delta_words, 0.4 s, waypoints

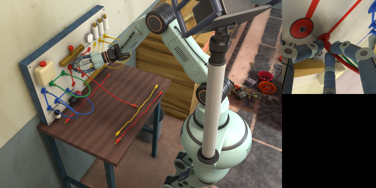R -331 885 1106, -95 22 -23, 28 25 -93, 10, tips 0 -18 147, 9 7 145, -8 6 145. Base. Camera 1948, 0 70 72, 100 -1 0

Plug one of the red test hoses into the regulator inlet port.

R left 2 away 1 tipaway 0 open 15i511504503m488504502 B500500500
